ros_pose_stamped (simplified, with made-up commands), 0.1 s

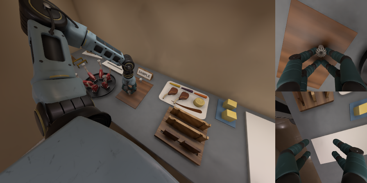R 385 -295 218, 0 1 -100, 99 -14 0, 59, tips 19 -38 131, 19 38 131, -19 37 131, -19 -37 131. L 382 362 26, -1 0 -100, -53 85 0, 13, tips 19 14 131, 19 -15 131, -19 -8 131, -19 8 131. Base. Head 41 52. Camera 110 50 530, 46 41 -79, 66 -75 0
right_pose: {position: {x: 0.3845, y: -0.2947, z: 0.2184}, orientation: {x: -0.754, y: -0.656, z: -0.001, w: 0.002}}
right_gripper: {position: 0.0593}
right_thumb: {thumb_x: 0.0188, thumb_y: -0.0378, thumb_z: 0.1308}
right_index: {index_x: 0.0186, index_y: 0.0377, index_z: 0.1313}
right_middle: {middle_x: -0.0186, middle_y: 0.0375, middle_z: 0.1310}
right_ring: {ring_x: -0.0186, ring_y: -0.0375, ring_z: 0.1314}
left_pose: {position: {x: 0.3824, y: 0.3616, z: 0.0258}, orientation: {x: 0.274, y: -0.962, z: 0.001, w: 0.003}}
left_gripper: {position: 0.0132}
left_thumb: {thumb_x: 0.0187, thumb_y: 0.0140, thumb_z: 0.1311}
left_index: {index_x: 0.0186, index_y: -0.0153, index_z: 0.1312}
left_middle: {middle_x: -0.0186, middle_y: -0.0077, middle_z: 0.1313}
left_ring: {ring_x: -0.0186, ring_y: 0.0076, ring_z: 0.1310}
base: {forward: 0.0000, left: 0.0000, turn_left: 0.000}
head: {pan: 0.720, tilt: 0.901}

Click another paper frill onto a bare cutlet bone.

right_pose: {position: {x: 0.3846, y: -0.2945, z: 0.2185}, orientation: {x: -0.754, y: -0.656, z: -0.001, w: 0.002}}
right_gripper: {position: 0.0597}
right_thumb: {thumb_x: 0.0188, thumb_y: -0.0380, thumb_z: 0.1308}
right_index: {index_x: 0.0186, index_y: 0.0380, index_z: 0.1313}
right_middle: {middle_x: -0.0186, middle_y: 0.0381, middle_z: 0.1310}
right_ring: {ring_x: -0.0186, ring_y: -0.0382, ring_z: 0.1313}
left_pose: {position: {x: 0.3835, y: 0.3617, z: 0.0348}, orientation: {x: 0.274, y: -0.962, z: 0.001, w: 0.003}}
left_gripper: {position: 0.0000}
left_thumb: {thumb_x: 0.0187, thumb_y: 0.0105, thumb_z: 0.1297}
left_index: {index_x: 0.0186, index_y: -0.0108, index_z: 0.1292}
left_middle: {middle_x: -0.0186, middle_y: -0.0038, middle_z: 0.1288}
left_ring: {ring_x: -0.0186, ring_y: 0.0047, ring_z: 0.1290}
head: {pan: 0.719, tilt: 0.901}
